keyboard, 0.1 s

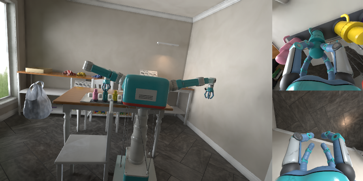R 921 316 1715, -1 100 -1, 31 1 95, 31, tips 0 -22 123, 22 0 123, 0 22 123, -22 0 123. L -316 356 1677, 0 100 1, 82 0 57, 31, tips 0 19 121, 23 0 121, 0 -26 122, -21 0 122. Base. Camera 509, 2 19 98, 99 -12 0

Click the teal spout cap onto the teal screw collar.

L> f1 e2 x15
